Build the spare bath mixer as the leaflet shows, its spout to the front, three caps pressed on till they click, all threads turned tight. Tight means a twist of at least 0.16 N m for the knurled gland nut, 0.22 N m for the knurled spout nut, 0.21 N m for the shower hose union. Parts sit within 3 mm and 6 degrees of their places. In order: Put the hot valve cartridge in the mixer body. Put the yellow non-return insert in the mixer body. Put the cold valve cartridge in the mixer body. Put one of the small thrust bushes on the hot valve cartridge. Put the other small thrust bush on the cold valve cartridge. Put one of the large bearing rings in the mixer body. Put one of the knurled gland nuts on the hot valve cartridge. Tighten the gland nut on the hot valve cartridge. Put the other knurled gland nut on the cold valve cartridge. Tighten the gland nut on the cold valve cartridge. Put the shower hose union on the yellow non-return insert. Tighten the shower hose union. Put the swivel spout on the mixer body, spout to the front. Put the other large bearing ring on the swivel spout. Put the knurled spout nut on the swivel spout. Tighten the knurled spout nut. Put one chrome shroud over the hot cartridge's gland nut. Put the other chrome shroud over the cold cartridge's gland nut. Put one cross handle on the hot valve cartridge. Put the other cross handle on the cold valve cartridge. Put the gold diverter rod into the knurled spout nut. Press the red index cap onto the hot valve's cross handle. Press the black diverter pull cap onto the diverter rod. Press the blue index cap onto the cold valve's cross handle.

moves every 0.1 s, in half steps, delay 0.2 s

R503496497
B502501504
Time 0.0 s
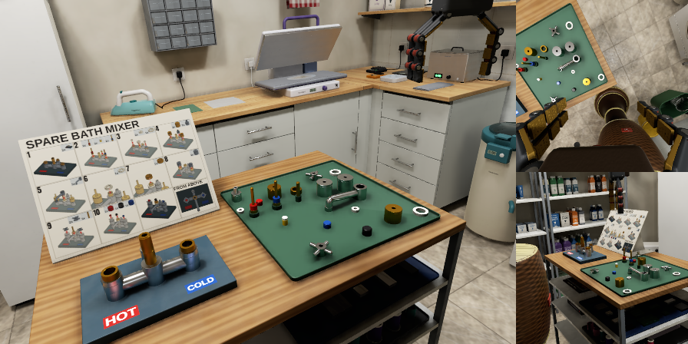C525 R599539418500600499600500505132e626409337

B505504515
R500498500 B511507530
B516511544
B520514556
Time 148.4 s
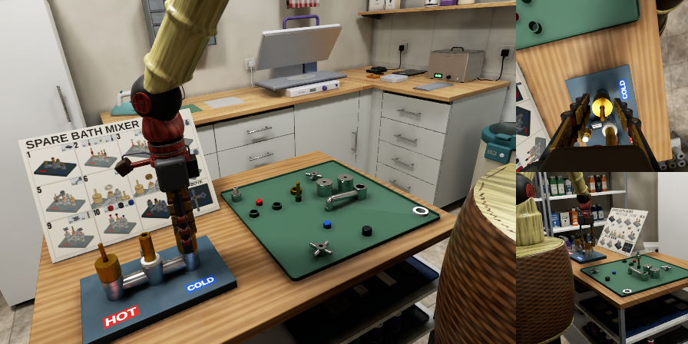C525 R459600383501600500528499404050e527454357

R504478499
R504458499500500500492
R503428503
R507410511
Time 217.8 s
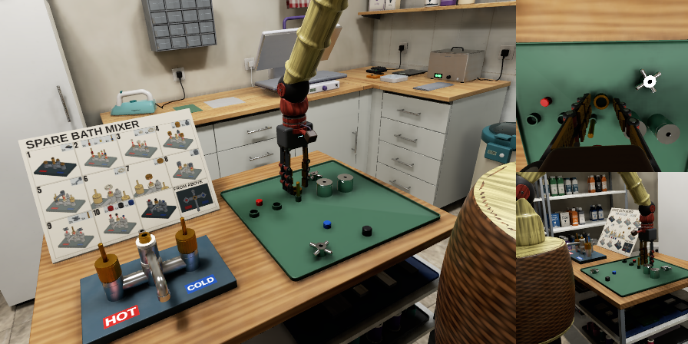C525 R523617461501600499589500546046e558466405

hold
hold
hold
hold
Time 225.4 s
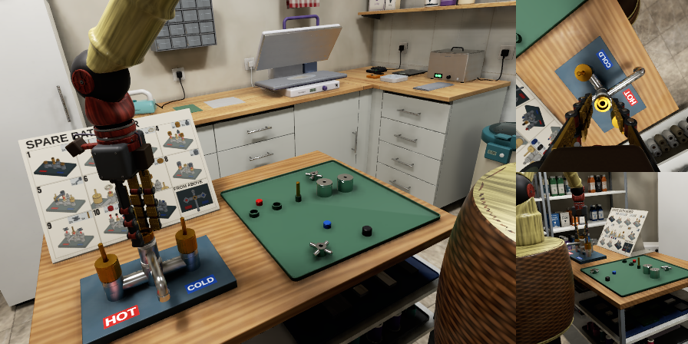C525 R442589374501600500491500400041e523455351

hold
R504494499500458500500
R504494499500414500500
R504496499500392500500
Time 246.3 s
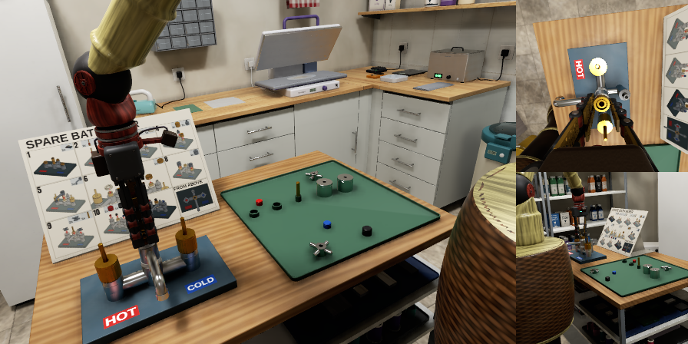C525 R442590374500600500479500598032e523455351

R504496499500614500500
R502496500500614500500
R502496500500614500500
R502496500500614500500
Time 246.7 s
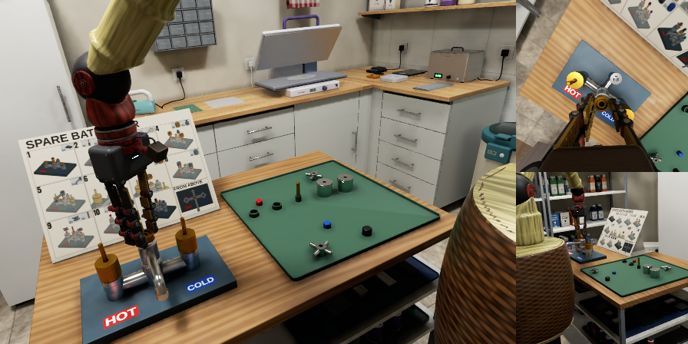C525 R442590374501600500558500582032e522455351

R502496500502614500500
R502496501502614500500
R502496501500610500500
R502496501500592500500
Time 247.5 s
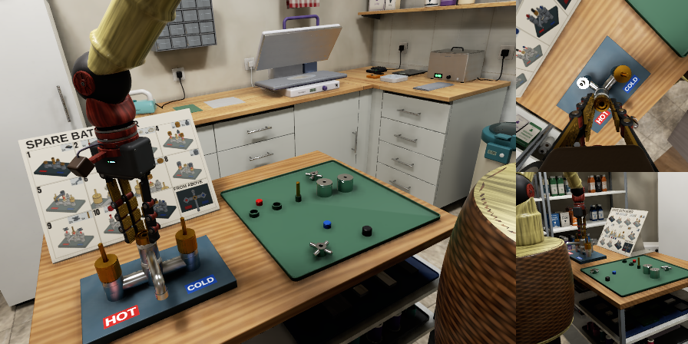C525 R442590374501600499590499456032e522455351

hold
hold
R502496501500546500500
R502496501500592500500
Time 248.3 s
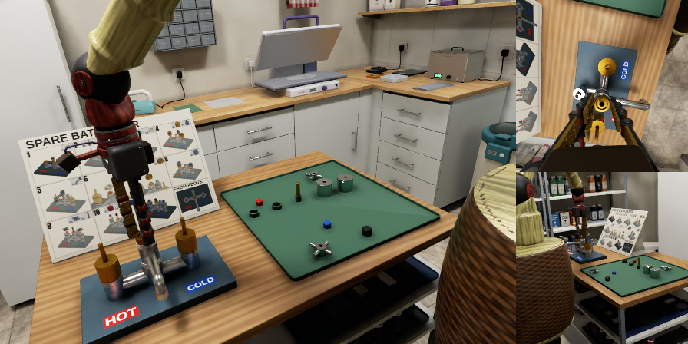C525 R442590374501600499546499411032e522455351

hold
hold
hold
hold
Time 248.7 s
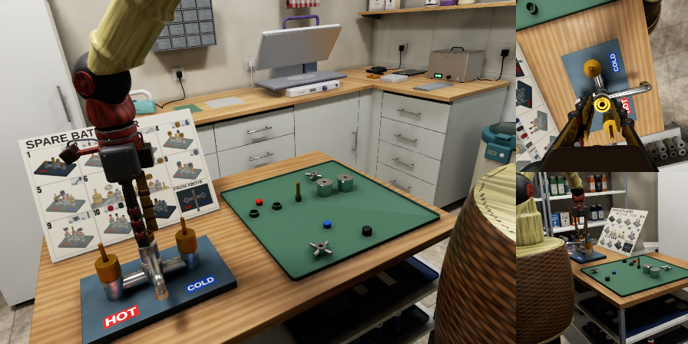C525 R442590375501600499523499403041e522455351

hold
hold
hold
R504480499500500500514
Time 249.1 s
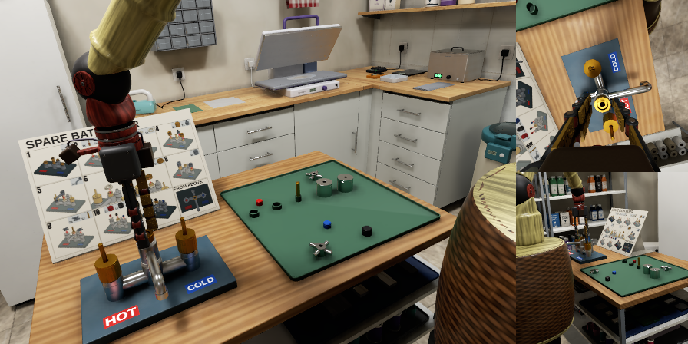C525 R442590374501600500523499403044e522455351

R507462502
R520448514500494502500
R540450530500488500500
R562462551500482500500
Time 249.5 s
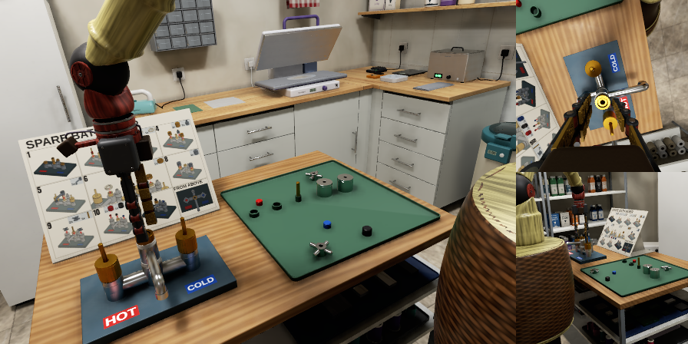C525 R444584375501600500525500403049e525451351

R579482565500478500500
R587500572500476500500
R587508572500474500500
R587514570501474498500
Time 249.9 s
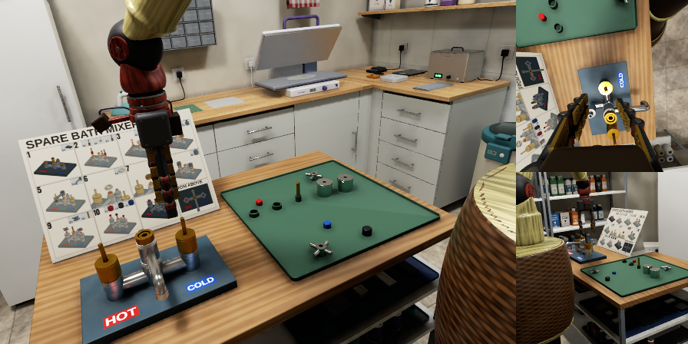C525 R458580388500600500539500408058e535444357

R587514570501474498500
R589516569501476498500
R589516571500476500500
R587516572500474500500
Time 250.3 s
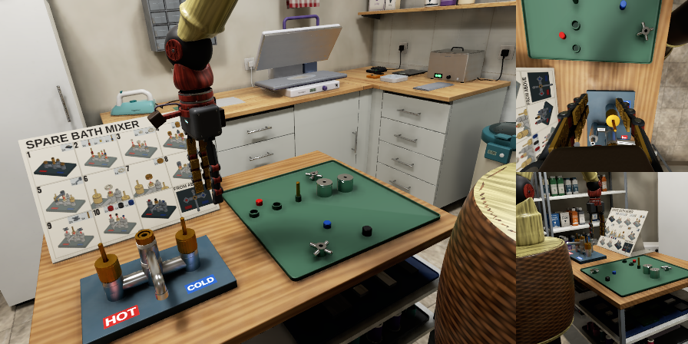C525 R476584402500600499555499417058e542441364

R589516571502474500500
R587514570502476500500
R589516569502476500500
R587516570502474500500
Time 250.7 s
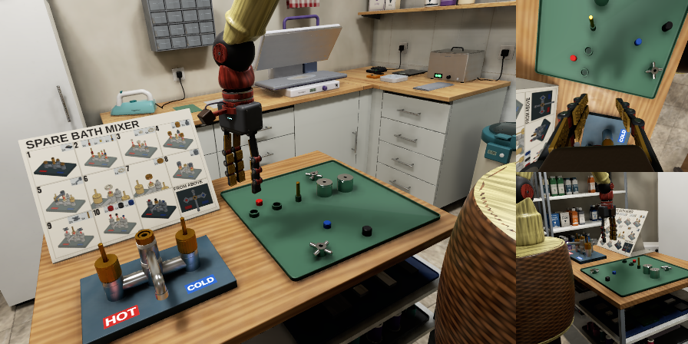C525 R494588417500600499570499428058e550441373

R587516570501474498500
R587516572501474498500
R587516572502476500500
R587518572502476500500
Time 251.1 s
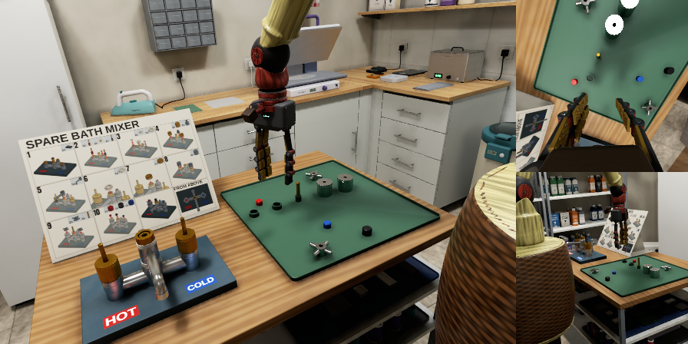C525 R512592432500600499582499443058e558442382

R589518569502474500500
R587522570502474500500
R584526566502476500500
R571532557501480498500
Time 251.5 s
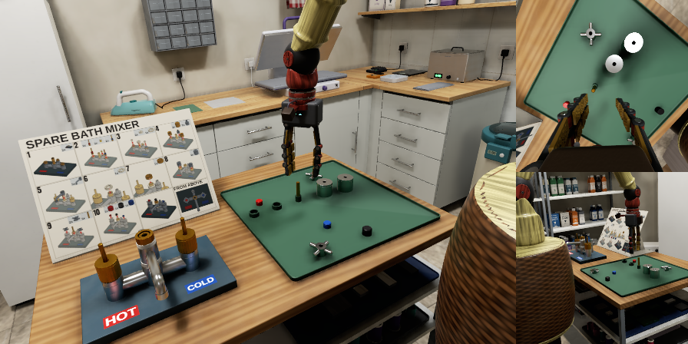C525 R530596447499600499591500459058e566445391

R558534546501484498500
R536530528502490500500
R517524512502496500500
R506512501
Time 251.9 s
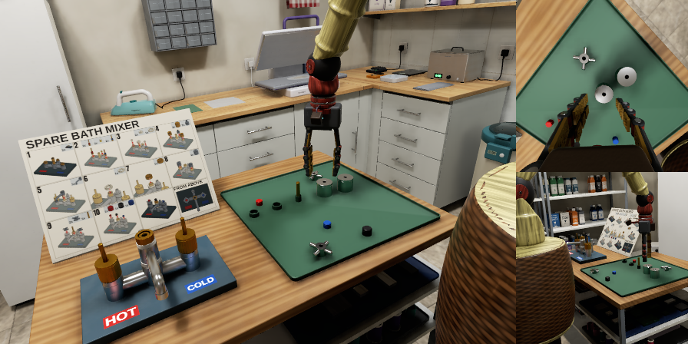C525 R542604457500600499595500470058e571451399

R501502498
hold
hold
hold
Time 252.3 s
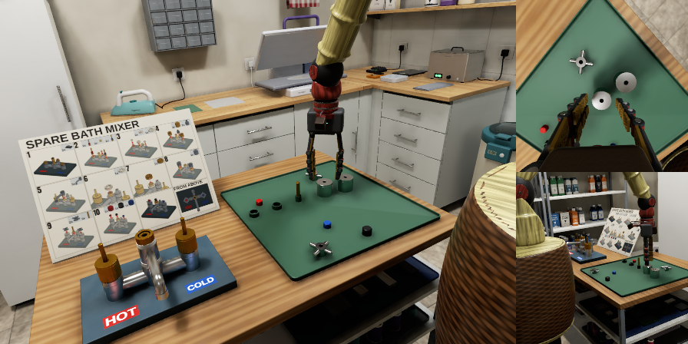C525 R543606457500600499595500470058e571452400

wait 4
R501506498
R501518498
R501528498
R502532500
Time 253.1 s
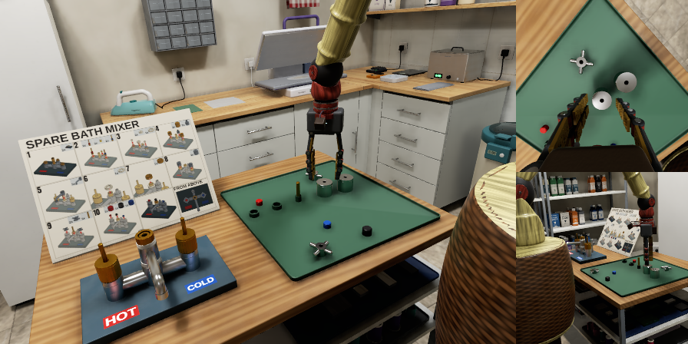C525 R543607457500600500595500470058e570453401

R502526500
R502516500500498502474
R503508497
R503502497500500500500
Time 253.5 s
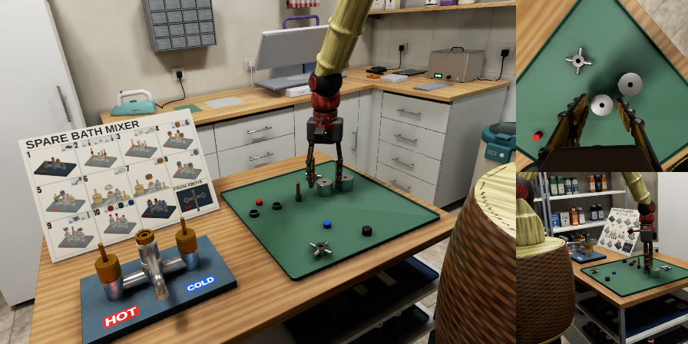C525 R543613457500600499595500470058e569457403

hold
hold
R501498498
hold
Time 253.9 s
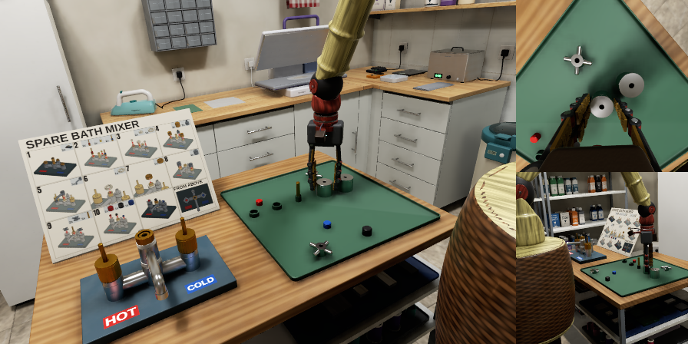C525 R543614457500600499596500470045e569458404

hold
hold
R501486498
R501468496
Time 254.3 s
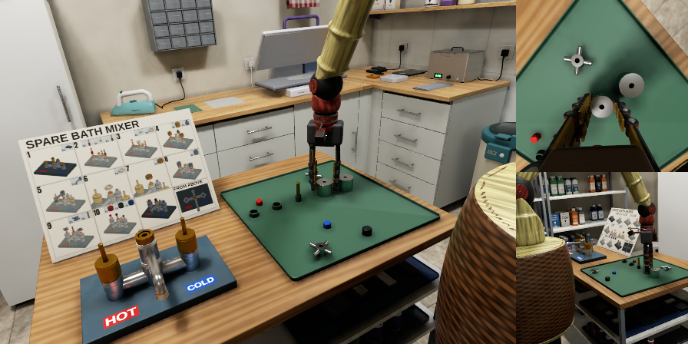C525 R543614457500600499596500470044e569458404

R492440492500498500500
R481422482500496500500
R459418467500492500500
R441428452500488500500
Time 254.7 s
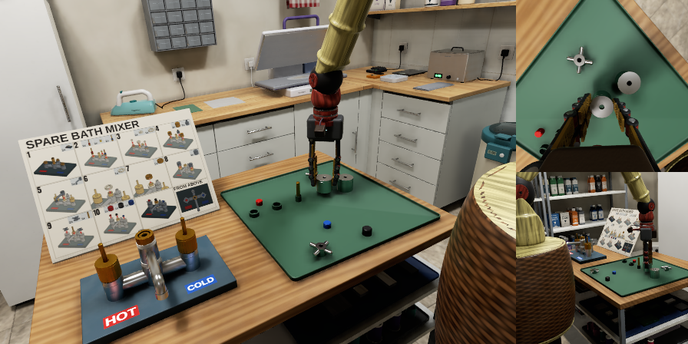C525 R541607456500600500596500471044e570450398

R426444442500486500500
R421456437498484500500
R420468433498484500500
R418474433498484500500
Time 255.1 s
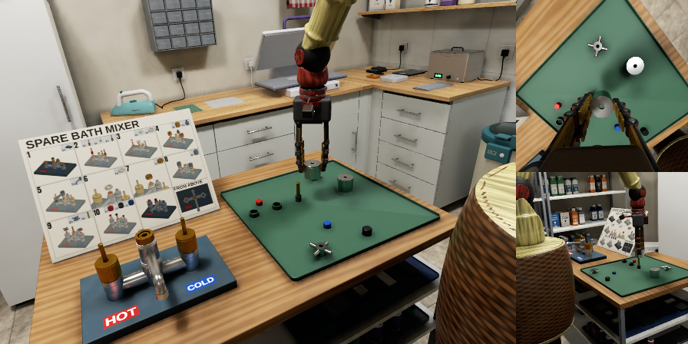C525 R529593446500600500598500480044e565442388

R418476433498484500500
R418476433499484502500
R418476431499484502500
R418476431499484502500
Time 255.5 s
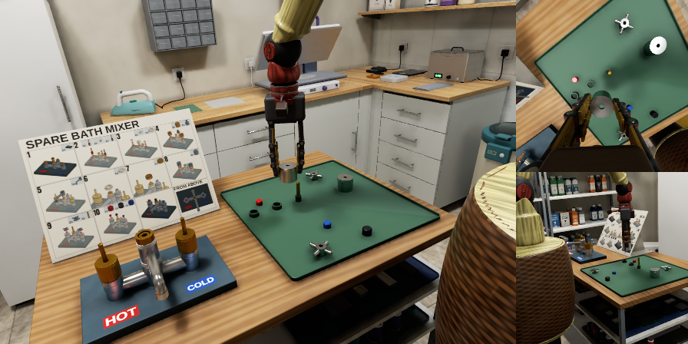C525 R511588432501600500600499491044e557440379

R418476433498484500500
R420478433498484500500
R418476433500484502500
R418476433500484502500
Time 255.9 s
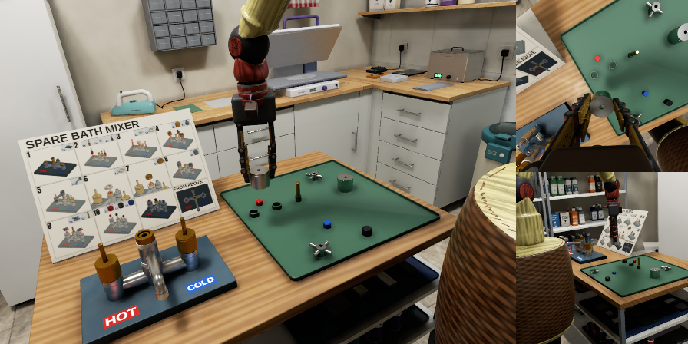C525 R493584418501600500600499503044e550439371

R420476431499484502500
R418476433498484500500
R418476433498484500500
R418476433499484502500
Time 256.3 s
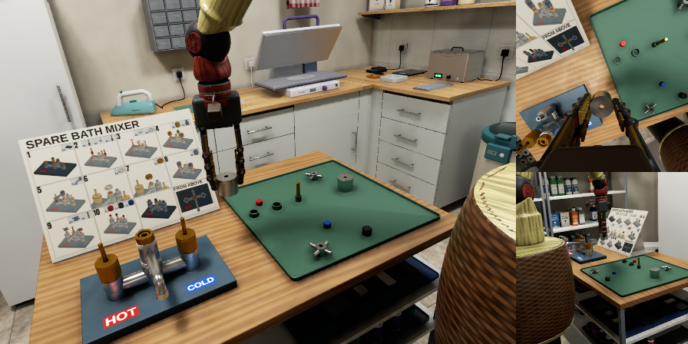C525 R475580404501600500599499515044e542440363

R420478433499482502500
R420476433500482502500
R420476433500484500500
R418476433499484502500
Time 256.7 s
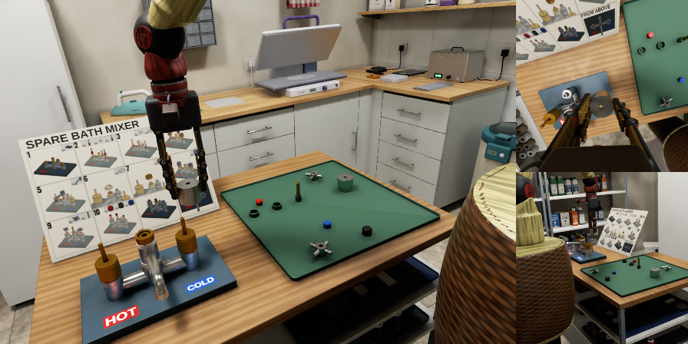C525 R457576391501600500596499527044e534443356

R418484433499484502500
R420492433499484502500
R425510436500486500500
R433528442500486502500
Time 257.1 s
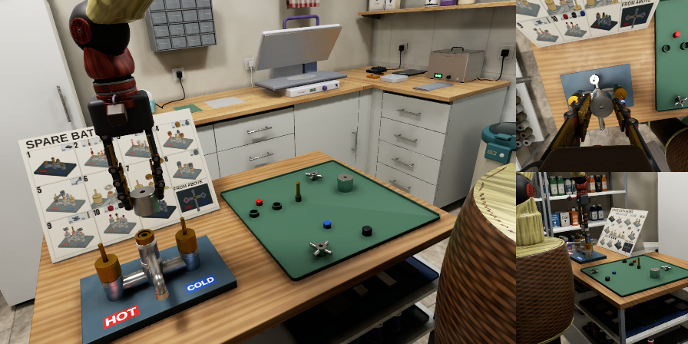C525 R439573377501600500592499538044e525449350

R453550458499490502500
R474556475499494502500
R491548490
R500530498
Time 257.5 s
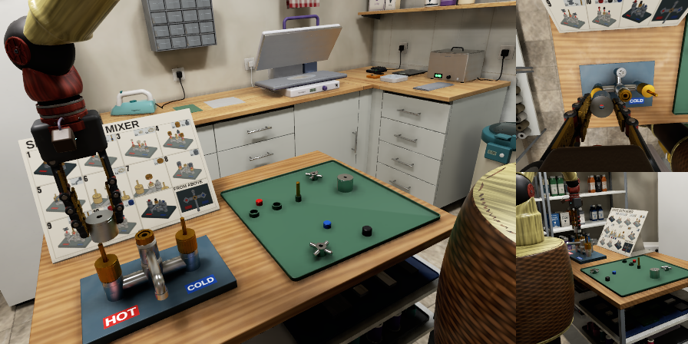C525 R426581366502600500589498546044e516461346

hold
R504500499
R504496499
hold
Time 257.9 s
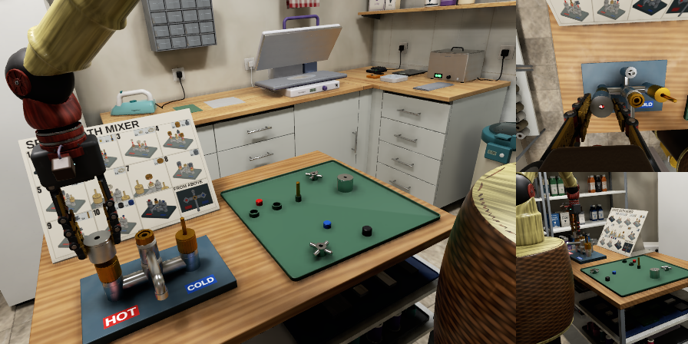C525 R425587366501600500589499546044e514463346

hold
hold
R506496501
hold
hold
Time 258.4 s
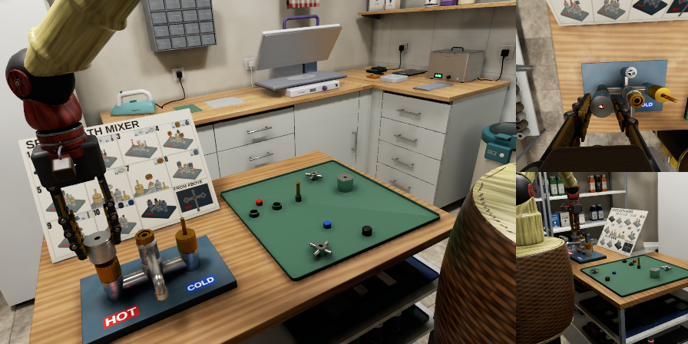C525 R425587366501600500589499546044e514463346

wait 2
R504498499
R502500500
R504504499
R504504499
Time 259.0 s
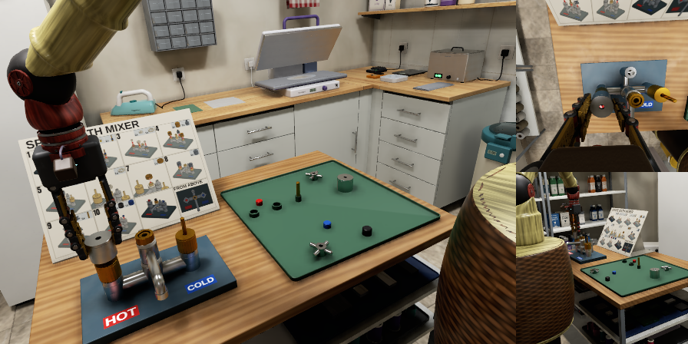C525 R425587366501600500589499546044e514463346

R504504501
R504502501
R504500499
R504500499
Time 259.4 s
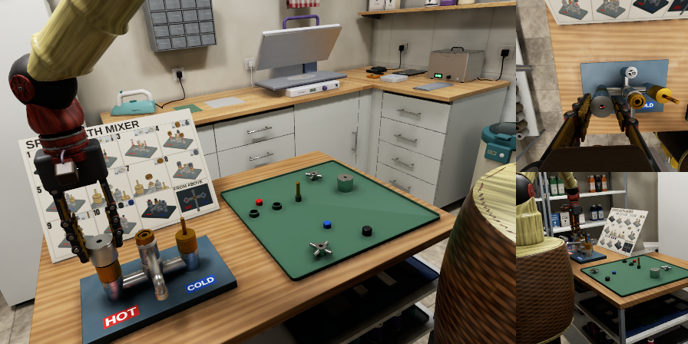C525 R425589366501600500589499546044e514464347

R502500500
R502500500
R504500499
R504502499
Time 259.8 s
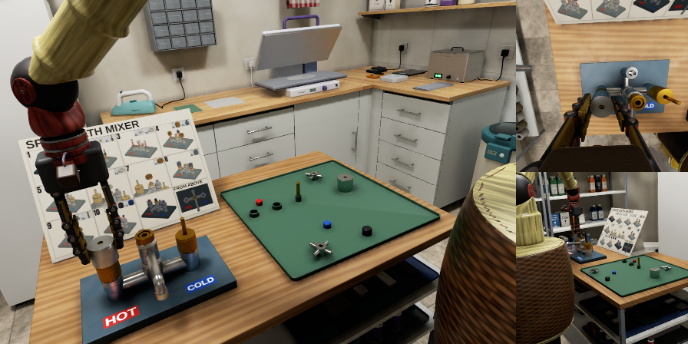C525 R425590366501600500589499546044e514465347

R504504499
R504506499
R504506499
R504506499
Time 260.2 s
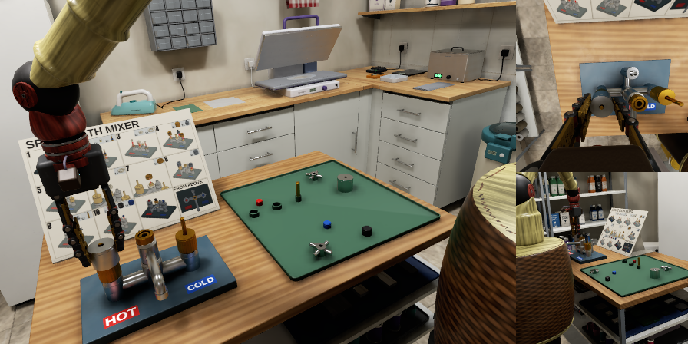C525 R425591366501600500589499546044e513466347

R502506500
R504506499
R504506499
R504506499500498502500
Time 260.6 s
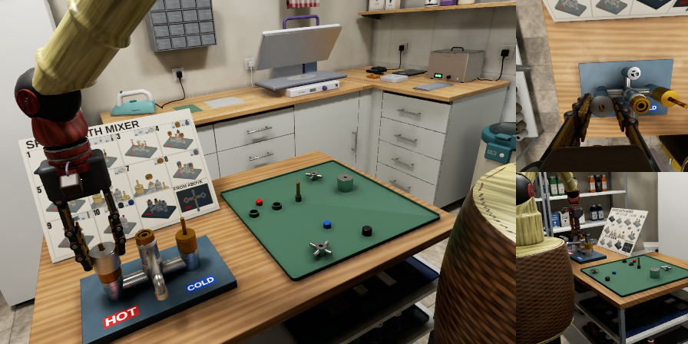C525 R425594366501600500589499546044e513467347

R504506499
R504506499
R504508499
R504508499
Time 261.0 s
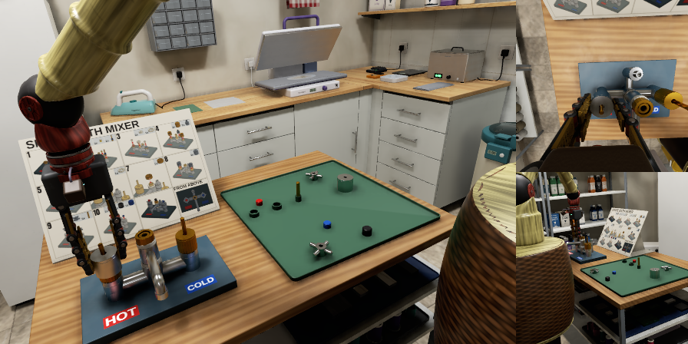C525 R425596366500600500588500547044e512468347

R502508500
R502506500500500500512
R504500499
hold
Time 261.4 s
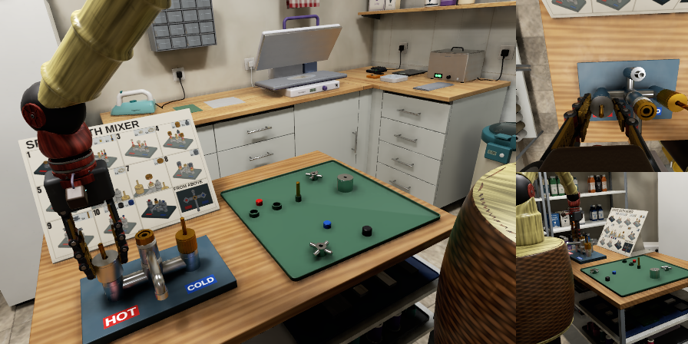C525 R425598366501600500588500547044e512470347

hold
hold
hold
R504494499
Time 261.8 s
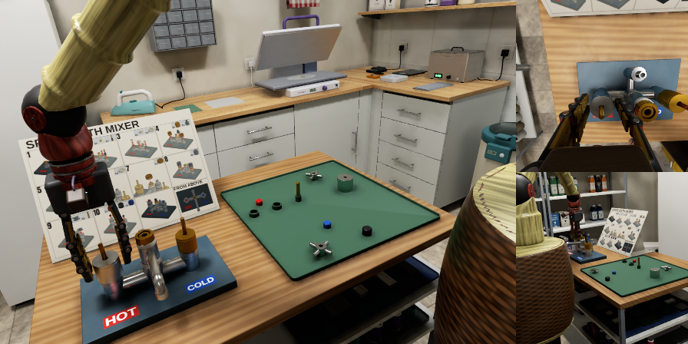C525 R425599366501600500588499547056e512470347

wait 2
R504480499
R504458499500500500503
R504428501
R514410505
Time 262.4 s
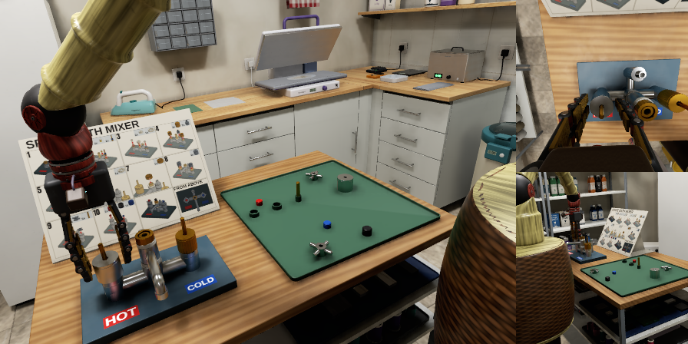C525 R425597366501600500588500547056e513467347

R527404518
R544416531
R566444546
R582468559
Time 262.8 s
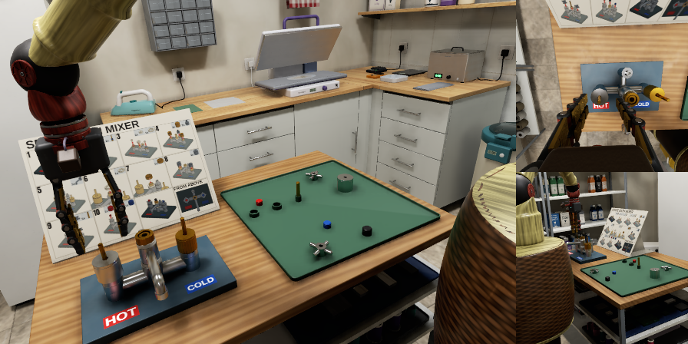C525 R429580368500600500588500547059e520455348

R590492565
R590506565
R591516563
R589518563
